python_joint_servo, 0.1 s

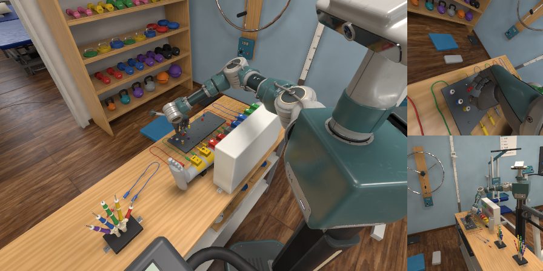R joints 62 75 -91 83 50 -78 123, 427 -574 842, 0 0 -100, -18 -98 0, 22, tips 15 29 124, 21 65 125, 4 65 125, -13 66 122, -28 68 110. Torso joints 749. Base. Camera 340 265 1577, -4 -73 -68, -100 6 -1
arm.servo_j([1.075, 1.316, -1.596, 1.457, 0.872, -1.357, 2.148])
arm.gripper.move(0.022)
arm.move_thumb(0.015, 0.029, 0.124)
arm.move_index(0.021, 0.065, 0.125)
arm.move_middle(0.004, 0.065, 0.125)
arm.move_ring(-0.013, 0.066, 0.122)
arm.move_little(-0.028, 0.068, 0.110)
torso.move(0.749)
base.move(0.000, 0.000, 0.000)

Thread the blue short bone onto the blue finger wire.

arm.servo_j([1.066, 1.342, -1.600, 1.524, 0.811, -1.293, 2.075])
